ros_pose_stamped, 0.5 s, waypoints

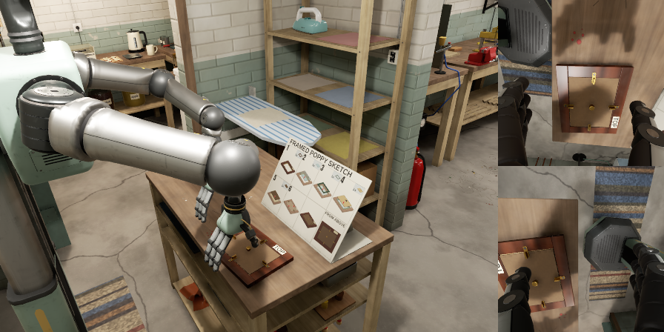R 409 -226 153, -11 -1 -99, -98 -17 11, 126, tips 0 -76 145, 23 74 147, 0 74 147, -23 74 147. L 459 0 153, 1 -8 -100, 99 13 0, 126, tips 0 75 145, 23 -74 147, 0 -74 147, -23 -74 146. Base. Camera 123 -984 878, 37 79 -48, 89 -45 -5
right_pose: {position: {x: 0.4087, y: -0.2255, z: 0.1532}, orientation: {x: 0.763, y: -0.644, z: -0.038, w: 0.038}}
right_gripper: {position: 0.1261}
right_thumb: {thumb_x: 0.0000, thumb_y: -0.0763, thumb_z: 0.1447}
right_index: {index_x: 0.0230, index_y: 0.0735, index_z: 0.1468}
right_middle: {middle_x: 0.0000, middle_y: 0.0737, middle_z: 0.1469}
right_ring: {ring_x: -0.0230, ring_y: 0.0740, ring_z: 0.1466}
left_pose: {position: {x: 0.4592, y: 0.0002, z: 0.1531}, orientation: {x: 0.658, y: 0.752, z: -0.029, w: 0.030}}
left_gripper: {position: 0.1261}
left_thumb: {thumb_x: 0.0000, thumb_y: 0.0750, thumb_z: 0.1452}
left_index: {index_x: 0.0230, index_y: -0.0737, index_z: 0.1468}
left_middle: {middle_x: 0.0000, middle_y: -0.0742, middle_z: 0.1466}
left_ring: {ring_x: -0.0230, ring_y: -0.0743, ring_z: 0.1464}
base: {forward: 0.0000, left: 0.0000, turn_left: 0.000}

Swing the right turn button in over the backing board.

finished: true
